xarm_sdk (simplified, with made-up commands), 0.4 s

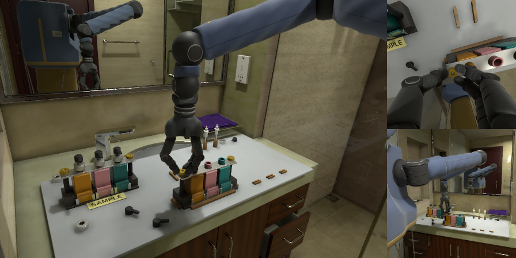R 704 -215 944, 0 0 -100, -46 -89 0, 11, tips 0 -18 176, 15 16 177, -15 16 178. Base. Camera 192 242 1348, 67 -65 -37, -68 -73 6
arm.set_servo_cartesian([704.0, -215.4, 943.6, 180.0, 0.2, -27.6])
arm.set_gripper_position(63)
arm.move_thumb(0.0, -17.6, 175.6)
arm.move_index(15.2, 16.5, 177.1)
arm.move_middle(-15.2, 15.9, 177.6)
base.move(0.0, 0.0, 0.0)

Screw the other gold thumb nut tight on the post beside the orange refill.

arm.set_servo_cartesian([705.0, -217.6, 942.7, 179.7, -0.2, -68.9])
arm.set_gripper_position(0)
arm.move_thumb(0.0, -8.7, 171.7)
arm.move_index(15.2, 10.6, 175.0)
arm.move_middle(-15.2, 7.9, 174.6)
